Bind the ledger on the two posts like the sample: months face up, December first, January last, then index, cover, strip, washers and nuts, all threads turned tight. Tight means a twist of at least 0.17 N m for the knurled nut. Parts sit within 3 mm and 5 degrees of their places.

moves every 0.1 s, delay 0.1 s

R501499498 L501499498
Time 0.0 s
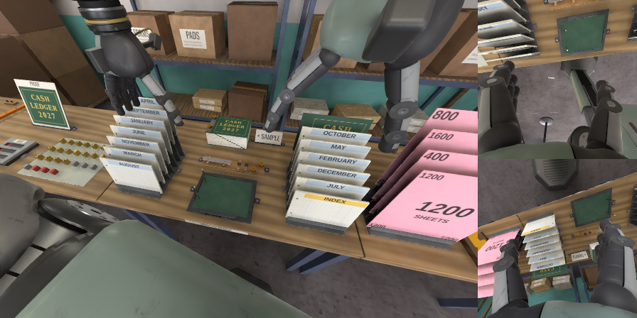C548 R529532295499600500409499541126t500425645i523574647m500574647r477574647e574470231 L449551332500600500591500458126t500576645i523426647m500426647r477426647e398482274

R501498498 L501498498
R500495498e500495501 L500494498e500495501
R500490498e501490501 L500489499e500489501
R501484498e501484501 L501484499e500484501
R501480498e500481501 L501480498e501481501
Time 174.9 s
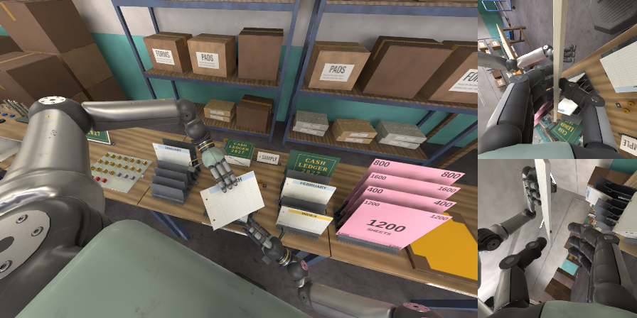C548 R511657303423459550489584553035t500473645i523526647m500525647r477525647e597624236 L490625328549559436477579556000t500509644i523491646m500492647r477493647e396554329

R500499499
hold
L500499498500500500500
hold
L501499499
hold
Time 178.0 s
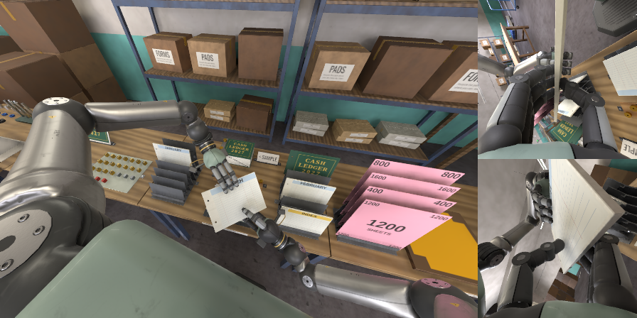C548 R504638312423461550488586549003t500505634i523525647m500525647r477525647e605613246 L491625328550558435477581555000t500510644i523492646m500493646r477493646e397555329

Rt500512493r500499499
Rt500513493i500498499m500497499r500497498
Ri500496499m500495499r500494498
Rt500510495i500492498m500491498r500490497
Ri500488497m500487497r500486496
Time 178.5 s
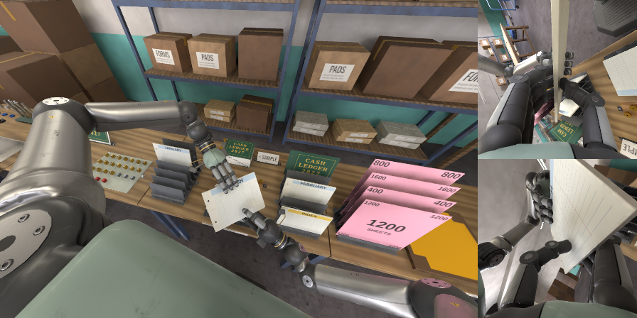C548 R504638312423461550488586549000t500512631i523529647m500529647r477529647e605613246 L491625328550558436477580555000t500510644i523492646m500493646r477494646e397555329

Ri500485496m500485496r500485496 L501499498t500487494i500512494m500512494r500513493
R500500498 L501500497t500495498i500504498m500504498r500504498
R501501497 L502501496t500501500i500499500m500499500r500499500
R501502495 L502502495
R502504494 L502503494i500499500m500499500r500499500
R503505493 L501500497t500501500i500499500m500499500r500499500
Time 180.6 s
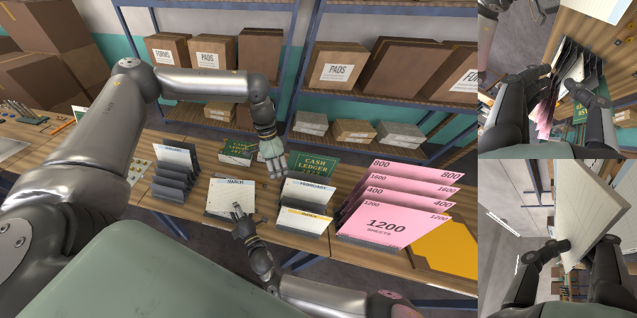C548 R494660330460501592506600502000t500512633i523529648m500529648r477529647e585628241 L537620340530591473494531595021t500520645i523482647m500482647r477482646e443539344

R491513514490510499500 L535512504514506502500
R493514509493507499500 L526513503511504501500
R497513504 L514508501506502500500
R498511500499501500500
R499505499
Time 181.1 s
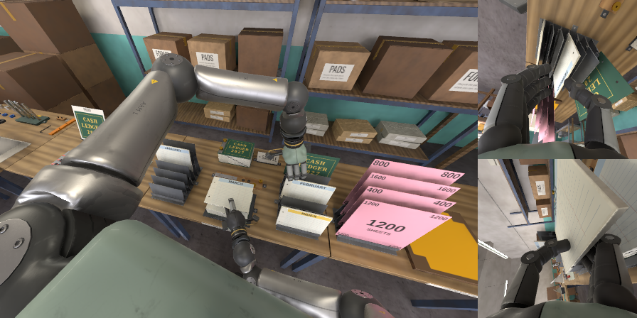C548 R490668337476516596506599485000t500511633i523528647m500528647r477529647e571632242 L553625342525596490502509600021t500520645i523482647m500482647r477482646e463537343

hold
hold
hold
R501499499
hold
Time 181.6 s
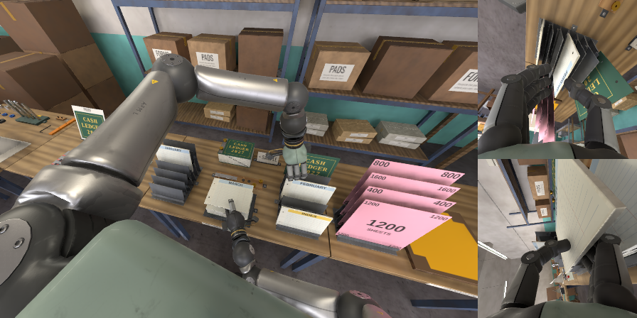C548 R490669337476516596506599485000t500512633i523529647m500529647r477529647e571632241 L553625342526596490502509600021t500520645i523482647m500482647r477482646e463538343

hold
L499500499
hold
hold
hold
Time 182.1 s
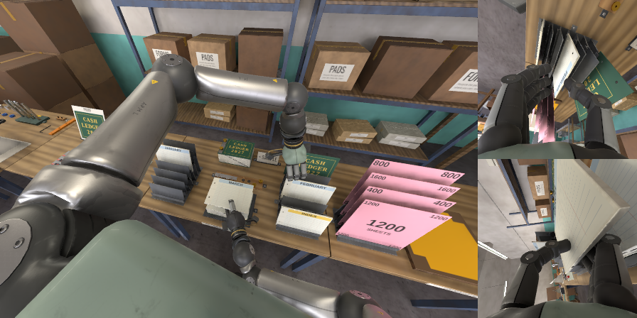C548 R490669337476516596506599485000t500512633i523529647m500529647r477529647e571632241 L553626342526596490502509600021t500520645i523482647m500482647r477482646e463538343

R500501499499501500500 L507502499503501501500
R500503499498501500500 L515507501506503501500e521498495
R500504499498501500500 L527514502510505501500e534499491
R501504499 L537518504514506502500
L541521504516506502500
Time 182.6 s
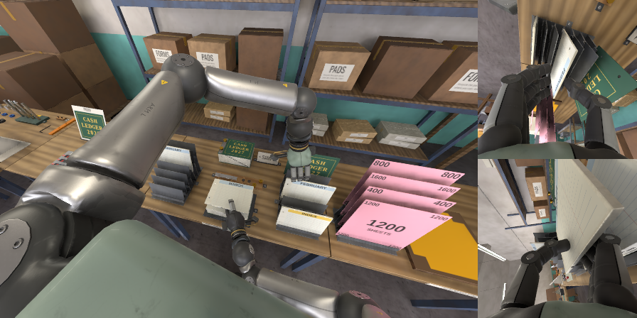C548 R490671337477519596506598482000t500511633i523528647m500528647r477528647e570632241 L560629344524597497506501600021t500520645i523482647m500482647r477482646e471537341

L538521504515506502500
R500499499 L529519503512505501500
L519514502508503500500
L510509501505502500500
L503505500
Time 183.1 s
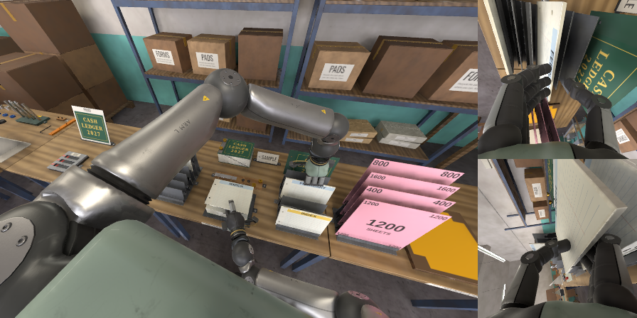C548 R490672338477519596506598482000t500512633i523529647m500529647r477529647e569632241 L577640347522596517516479596021t500520645i523482647m500482647r477482646e492542332

hold
hold
L500499499
hold
hold
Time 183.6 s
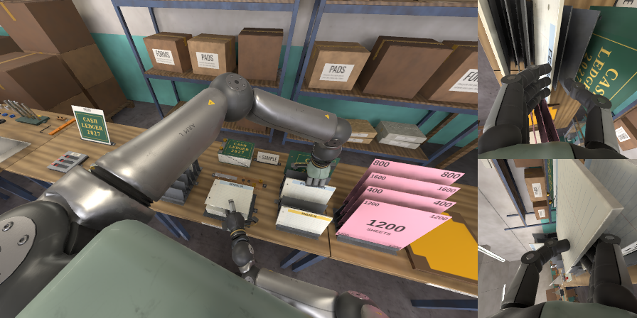C548 R490672338477519596506598482000t500511633i523528647m500528647r477528647e570632241 L578641347522596519517477596021t500520645i523482647m500482647r477482646e494543331

hold
R499499499
L498499499
hold
R499499499
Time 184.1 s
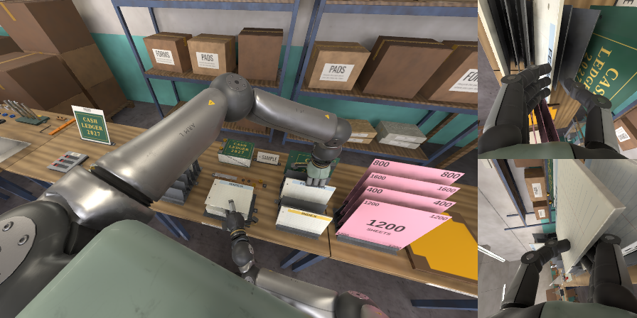C548 R490672338477519596506598482000t500512633i523528647m500528647r477529647e569632241 L578642347522596519517477596021t500520645i523482647m500482647r477482646e494543331

hold
hold
R499500499 L499504497
R499501499 L499510496
R499502499501500500500 L498516495501500500500
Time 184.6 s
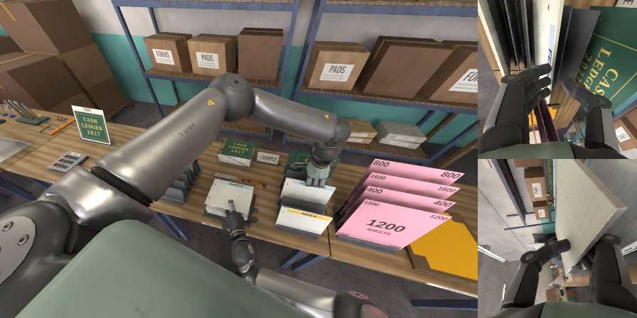C548 R490672338477519596506598482000t500511633i523528647m500528647r477528647e569632241 L578642347522596519517477596021t500520645i523482647m500482647r477482646e494543331

R500502500 L498518495
R500503500 L498517495
R499503499 L499514496
R499503499 L499509497
R500503499
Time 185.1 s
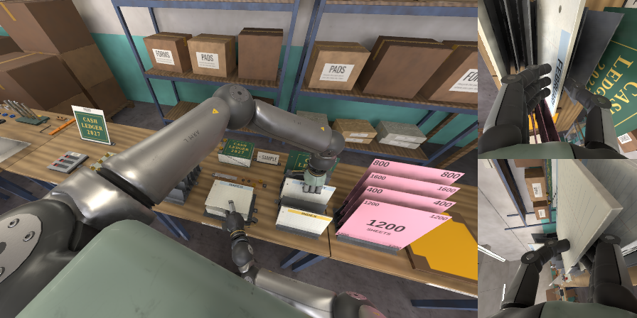C548 R490674338477518596506598483000t500511634i523528647m500528647r477528647e568632241 L577651345522596520517477596021t500520645i523482647m500482647r477482646e495549331

hold
hold
hold
R499501499501500499500 Lt500497500i500504500m500504500r500503500
R499503499501500498500 Lt500495500i500505500m500505500r500504500
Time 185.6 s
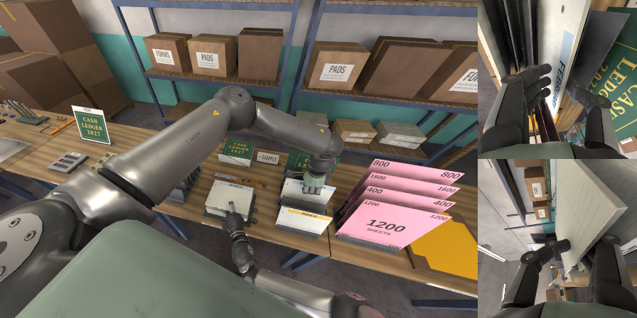C548 R490675338477518596506598483000t500512633i523528647m500528647r477528647e568633241 L577652345522596520517476596021t500520645i523482647m500482647r477482646e495549331

R499504498 Li500505500m500505500r500504500
R500503498501500499500 Lt500495500i500505500m500505500r500504500
Lt500495500i500505500m500505500r500504500
R499500499500500499500 Lt500495500i500505500m500505500r500504500
L499499499t500495500i500506500m500506500r500504500
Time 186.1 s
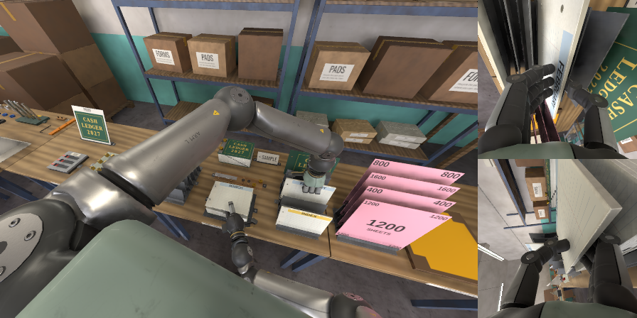C548 R490676338478518596508598484000t500511634i523528647m500528647r477528647e566633241 L577652345522596520517476596009t500515645i523488647m500488647r477487646e495549331

Lt500501500i500501500m500501500r500505500
Lm500500499r500505500
Lt500497499i500503499m500503499r500500499
Lt500487495i500508497m500508497r500503498
Lt500478489i500512495m500512495r500508496
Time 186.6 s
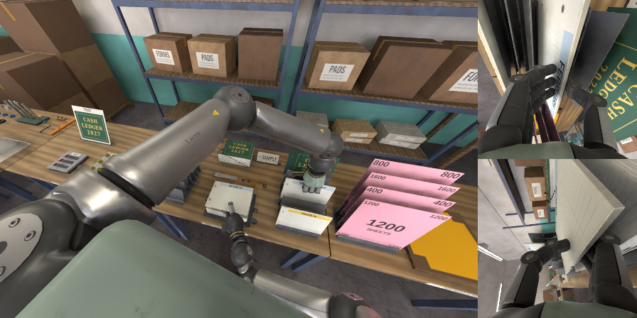C548 R489677338478518596509598483000t500511634i523528647m500528647r477528647e566633241 L577652345522596520517477596007t500515646i523490647m500490647r477491647e495549331

Ri500496499m500496499r500496499 Lt500473485i500515493m500516493r500513494
Rt500505497i500498500m500498500r500498500 L500496499500500500500i500515493
R500500499t500500501i500499500m500499500r500499500 L500492500499500500500r500512495
R500501499t500499500i500499500m500499500r500499500 L499483499499500500500t500475486
Rt500499500i500500499m500500499r500500499 L498474498499500500500
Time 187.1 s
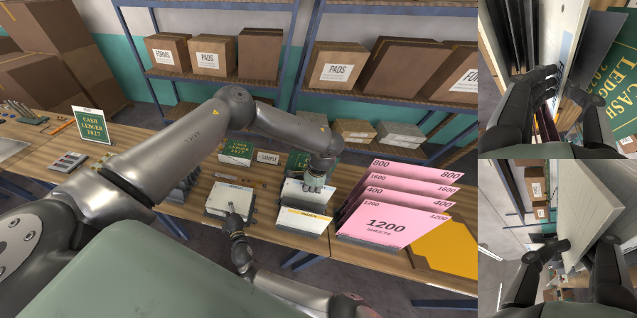C548 R489676338478518596509598483001t500511634i523530648m500530648r477530648e566633241 L577651345522596518517478596002t500512645i523492647m500492647r477492646e495549331

R500501497t500499499r500501499 L495466496499500500500
R499502494t500497500i500501499m500501499r500502499 L491460494e491472502
R498502485t500484506i500504499m500504499r500505499 L485458495
R498502474t500472509i500508499m500509500r500510500 L478456497501500500500
R497501467t500468509i500511499m500513500r500514500 L474459499502500500500
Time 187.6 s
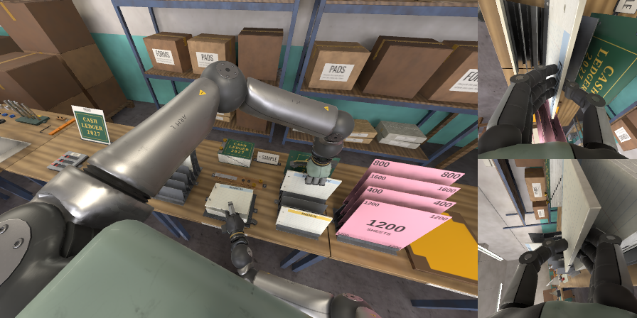C548 R489677335478518596509598483006t500506636i523531647m500530647r477529647e566633239 L574633343522596517517479596001t500510644i523492646m500492647r477491646e489536333

R496501464t500473506i500512498m500514499r500509500e502504486 L473462502502500500500t500478488m500516492r500514493
R496501467t500485502i500513499m500506500r500502500e501504488 L477472503501500500500
R497499476i500505499m500498500r500497500 L486482502501500500500
R498500485t500498499i500498500m500495500r500496500 L494492500t500480490i500516493m500518492
R500499493i500494501m500494500r500496500
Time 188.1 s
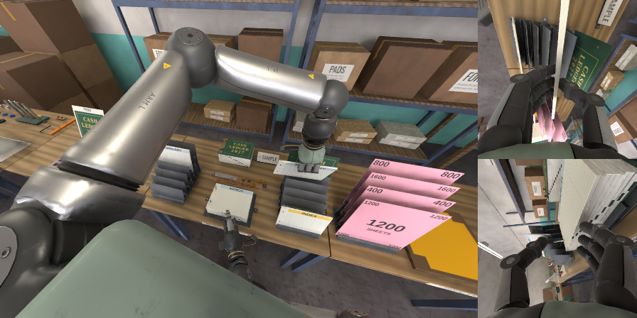C548 R488677320478518596509598484050t500474645i523543646m500541647r477540647e569635233 L562616345522596519517477596000t500509643i523492647m500491647r477491646e476525336

Ri500493501m500495500r500496500 L500499499
Ri500494501m500496500r500496500
Ri500496500m500496500r500496500
Ri500496500r500496500
Rm500497500
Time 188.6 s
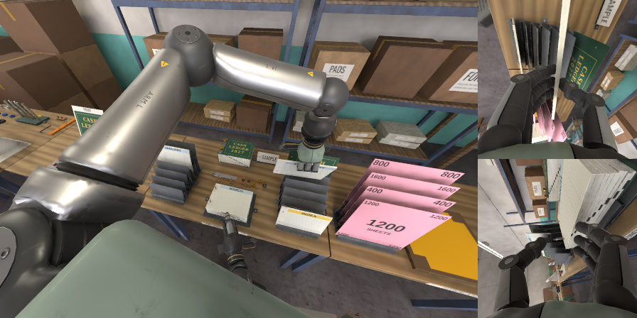C548 R488677318478518596509598484044t500473645i523536647m500535647r477534647e568636232 L562616345522596519517477596000t500509643i523492647m500492647r477491646e475525336

Ri500497500m500497500r500497500
Ri500497500m500496500r500497500
Ri500496500r500497500
Rm500497500r500496500
R501499498501499500500i500496500m500497500 L496498498499499499500t500481490m500518490r500515493
R503497497503497501500m500497500r500496500 L491497498496498499500
R507495495506495501500i500497500m500497500 L483496499492496499500
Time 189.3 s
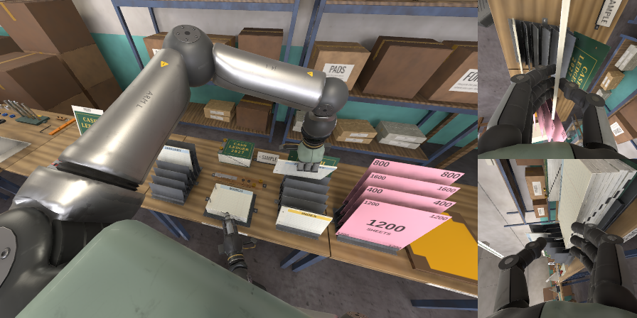C548 R488677318477517596509598484038t500473645i523530647m500529647r477528647e568636232 L561615344522596519517477596000t500509643i523492647m500492647r477491646e475525336

R511492494508492500500i500497500 L475494499488495498500
R513490493510490501500 L469493499485494498500
R515489492512489501500i500498500 L466493500483493498500
R516489492512489501500 L465493499482492498500
R515489492512489501500 L465493498483492498500
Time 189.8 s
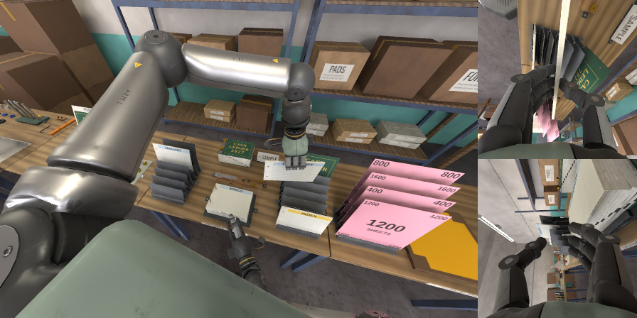C548 R494672315463502593508600501036t500473645i523526647m500526647r477525647e580632233 L548613344524597499506500600000t500509643i523492647m500492647r477491646e458528341

R515489491512488501500 L466493498483493498500e461508503
R516489491512488501500 L465493499483493497500e461510501
R516489492512489501500 L465495497482492497500t500482491i500516492e463512499
R514489493512489501500 L465500494483492498500
R515489492512488501500 L463506491483493498500
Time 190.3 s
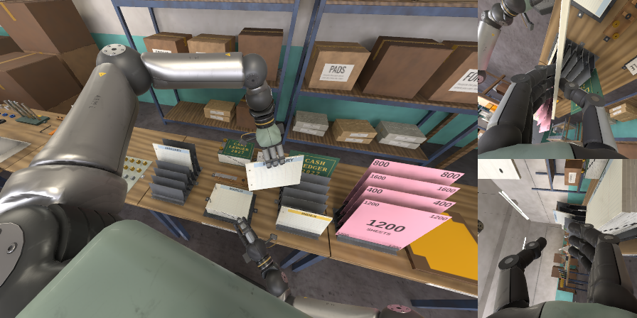C548 R502666311444483581504597524035t500473645i523526647m500526647r477525647e591627235 L529610343531591472493532595000t500509643i523492647m500492647r477491646e435534343

R515489492512488501500 L463512487483493498500
R515489492512489501500e507496499 L462516483483493498500
R515488492512489502500e505498497 L461518481482493498500
R515489492512489502500 L461519481482493497500
R513490493511490501500 L461519481483492497500
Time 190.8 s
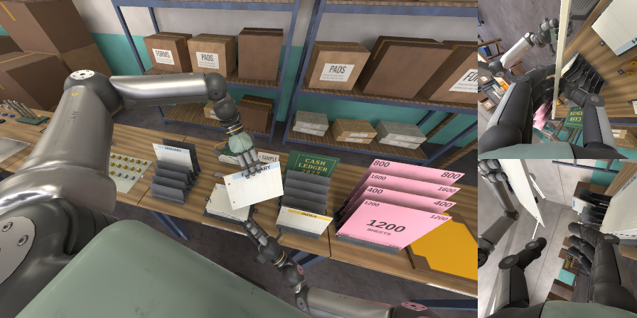C548 R510660306429466561495590544035t500473645i523526647m500526647r477525647e597624236 L509616336540577449482560578000t500509643i523492647m500492647r477491646e413546338

R508493495507493500500 L463518483484493498500
R504496497503497500500 L467516484485494498500t500482492m500519490
L477511488489496499500
R501499499 L491504493495498499500
hold
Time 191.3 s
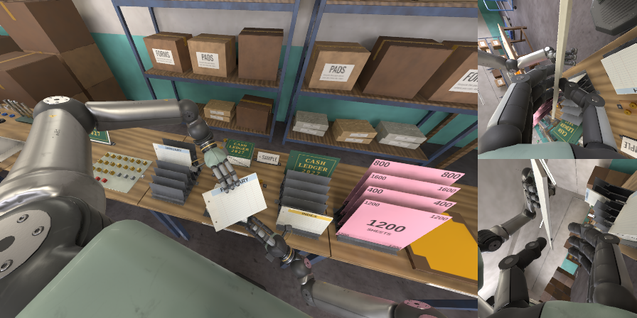C548 R514657304423459549489584553035t500473645i523526647m500526647r477525647e598623237 L491625328549559436477580555000t500509644i523492647m500492647r477491646e397555329

hold
L501499499
hold
R499497500
R496490503
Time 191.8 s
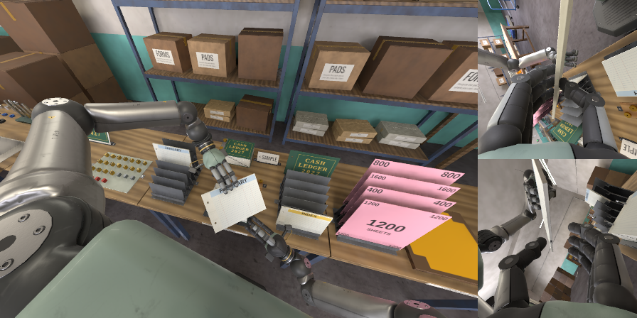C548 R514657304423459549489584553035t500473645i523526647m500526647r477525647e597623237 L490626328550558436477581555000t500510644i523493647m500492647r477491646e396555329

R493482507501501499500
R490473513501501498500
R489468517
R491472513
R495479508
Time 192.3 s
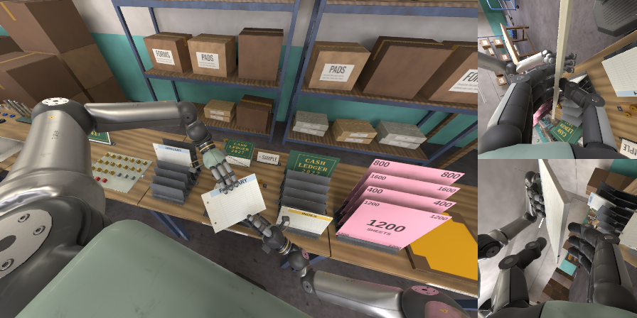C548 R509646310423460550491584554035t500473645i523526647m500526647r477525647e602616244 L490626328550558436477581555000t500510644i523493647m500492647r477491646e396555329

R498487503 Lt500483492m500519489r500515492
hold
R501498498
hold
hold
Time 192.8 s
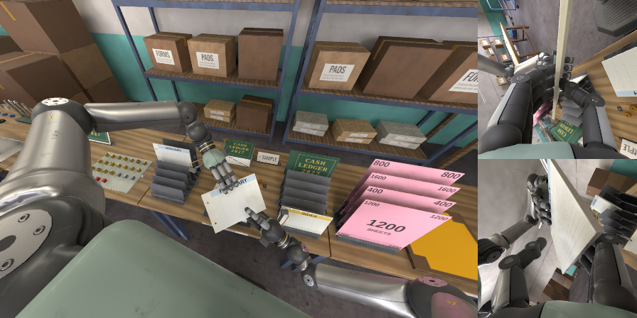C548 R508640313423460550491584554035t500473645i523526647m500526647r477525647e605613247 L490626328550558436477581555000t500510644i523493647m500492647r477492646e396555329

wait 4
R501500498
hold
R501499498
hold
Rt500511500i500499500m500499500r500499500
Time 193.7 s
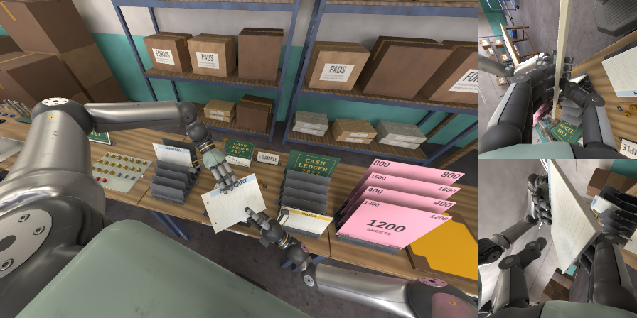C548 R508640313423460550491584554035t500473645i523526647m500526647r477525647e605613246 L490626328550558436477581555000t500510644i523493647m500492647r477492646e396555329

Rt500519496 Lt500483493i500516491m500519489
Rt500524491
Rt500524489m500499500
Rt500521489
Rt500518491
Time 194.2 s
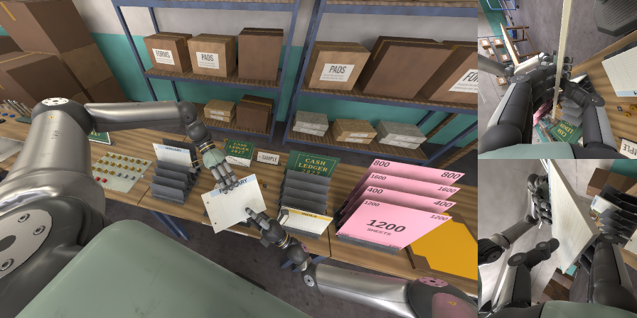C548 R508640313423460550491584554010t500497637i523525647m500525647r477525647e605613246 L490626328550558436477581555000t500511645i523494646m500493646r477492646e396555329

Rt500515492
Rt500512493
Rt500514493
Rt500513494i500498500m500497499r500496499
Rt500513491i500495499m500494498r500493498
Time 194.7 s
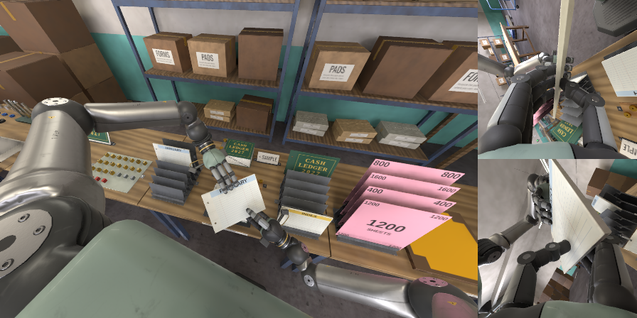C548 R508640313423460550491584554000t500512631i523528647m500528647r477529648e605613246 L490626328550558436477580555000t500511645i523494646m500493646r477493645e396555329

Rt500514487i500490498m500489497r500488497 Lr500513494
Rt500509491i500486496m500485496r500485496
Rt500505495 Lt500486494i500510495m500513493r500509496
R501500498 L501500497t500496499i500503499m500504499r500502499
R501501497 L501501496t500501500i500499500m500499500r500499500
R502503495500500500500 L502503495
R502504494 L502503495i500500499m500499499r500499499
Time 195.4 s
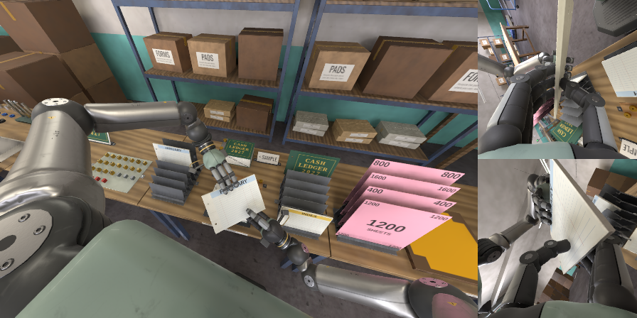C548 R508641312423460550491584553000t500511632i523528647m500528647r477528647e605613246 L491626327550558436477581555002t500512645i523492647m500492647r477492646e396555329

R503505493 L501500498t500501499i500500499
R503506493500500500500 L498495503t500503500i500497500m500497500r500496500
R502508495498502500500 L493489509502500500500t500507499i500490500m500492500r500493501
R499510499495505500500 L488487516504501500500t500508499m500491500r500492501
R495510506492508500500 L480490521509503500500t500505500i500493500m500493500
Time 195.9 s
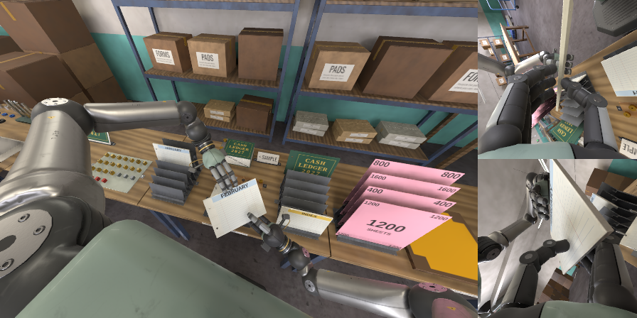C548 R509645310423461552492585552000t500509632i523527647m500527647r477527647e604615244 L489625329550559436477580555009t500516645i523489646m500489646r477488646e396555329

R492511511489510500500 L473495524513504499500t500502500
R490511514488512500500e490507500 L468499526516504499500r500498500e491487492
R489510515487513500500 L466501527518504499500
R488510516486513500500 L466501528518504498500
R489511516486513500500 L466502528518505498500
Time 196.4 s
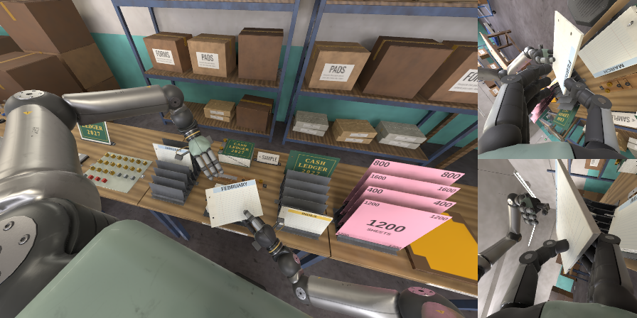C548 R505651317436474572501594535000t500510633i523527647m500527647r477527647e600619242 L474623343548572449482564575021t500520645i523482646m500482646r477482646e391549325

R489511516486513499500 L467503527518505499500
R489510516486513499500 L467502527519505499500
R489509516487513500500 L467502527519505499500
R489510517487513500500 L466502527518504499500
R489511517486513500500 L465503527518504500500
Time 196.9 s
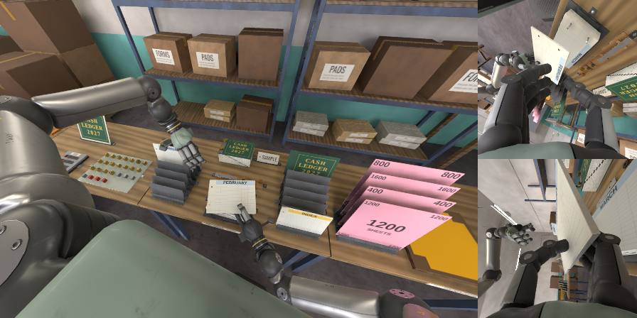C548 R499658327456495590507599509000t500509633i523527647m500527647r477527647e591625242 L456625360547584472492535593021t500520645i523482646m500482646r477482646e383549317

R490511516487512500500 L465504528518505501500
R492512512490510500500 L466505528516505503500
R494513508493507500500 L468505527514505505500
R498513504496504500500 L476504520511504505500
R500511500 L486503513507503504500
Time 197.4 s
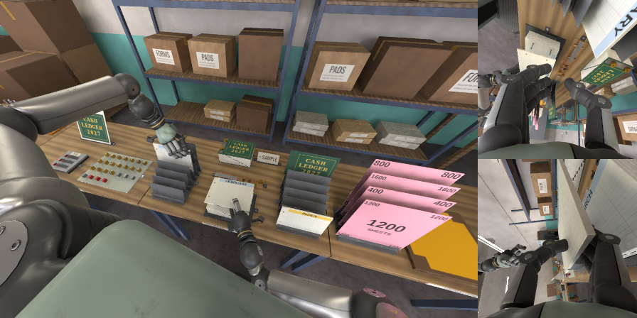C548 R495666336474515596507599487000t500509633i523527647m500527647r477527647e579630242 L437628377543590494501506600021t500520645i523482646m500482646r477482646e379550312

R501506498 L494501505
hold
L500499498
hold
R500498499
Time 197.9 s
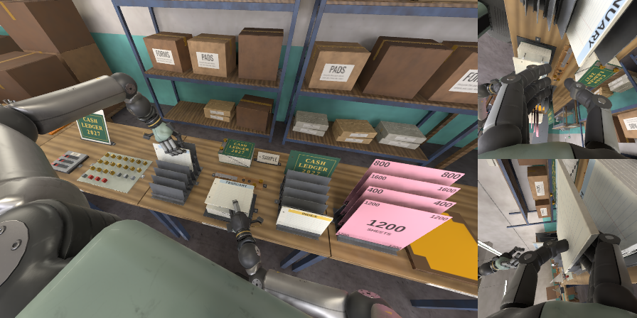C548 R495669336476516596506599485000t500510633i523527647m500527647r477527647e576630242 L432629381539592499503500600021t500520645i523482646m500482646r477482646e379550312

hold
R501498499 L502498498
R501498499
L502498498
hold
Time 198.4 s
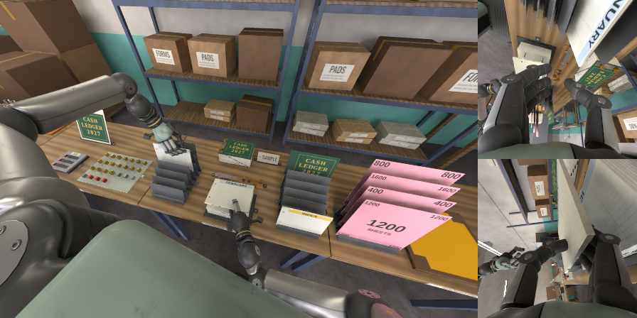C548 R495669336475516596506599485000t500508634i523526647m500526647r477526647e577630242 L433629381539592499503500600021t500520645i523482646m500482646r477482646e379550312

L501499498
hold
R500500499 L497500501502500501500
R501502498502500501500 L491500507504501503500e502495501
R501504498503500501500e494501502 L481502515506503505500
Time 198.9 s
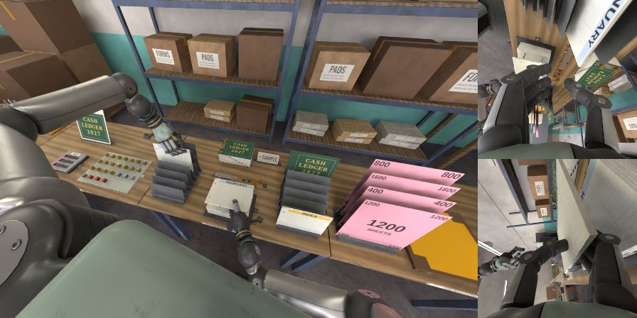C548 R495669336475516596507599485000t500509633i523526647m500526647r477526647e576630242 L432630381539592500503499600021t500520645i523482646m500482646r477482646e379550312

R501506497504500502500 L472503524510505508500
R501505498504500502500 L467506527512505510500
R500504497503500501500 L467506527512505509500
R500501498 L472506522510504508500
R501500498 L480507516507503506500
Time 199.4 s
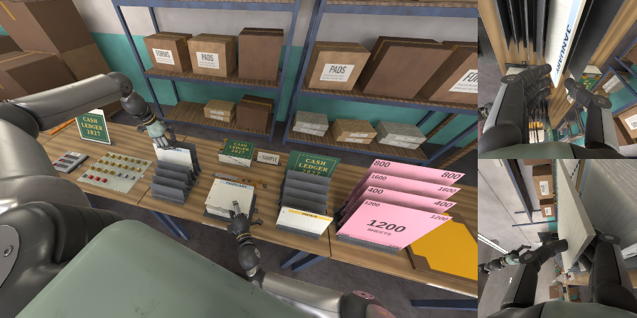C548 R495672336475510596504599491000t500508634i523526647m500526647r477526647e574631241 L417633394527595513513483598021t500520645i523482646m500482646r477482646e380549313

L490505509505502504500
L496503503
L499501500
hold
L500498498
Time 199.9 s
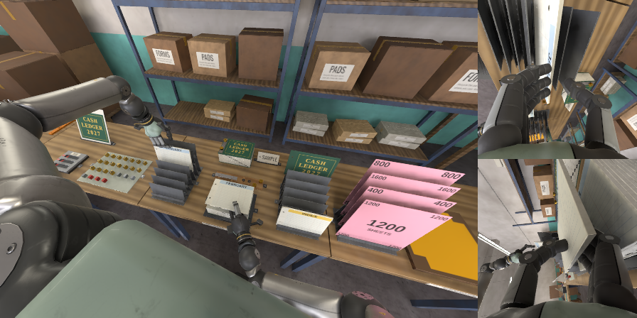C548 R495672336475510596504599491000t500509634i523526647m500526647r477526647e573632241 L411636400521596520517477596021t500520645i523482646m500482646r477482646e381549314

hold
hold
hold
hold
R501500498
